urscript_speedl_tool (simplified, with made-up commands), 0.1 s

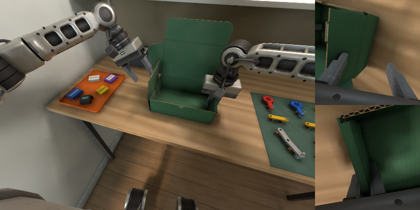R 212 370 326, 0 100 1, -96 0 27, 9. L -55 283 399, 48 86 -14, -83 50 23, 70. Base. Head 9 49. Camera 391, 0 75 66, 100 0 0

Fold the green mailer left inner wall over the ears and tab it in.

right: speedl(in_tool([0.000, 0.000, 0.000, 0.00, 0.00, 0.00]), a=5)
right: rq_move(241)
left: speedl(in_tool([0.000, -0.116, 0.136, -0.05, -0.03, 0.02]), a=5)
left: rq_move(94)
set_base([0.000, 0.000, 0.00])
set_head([0.00, 0.00])
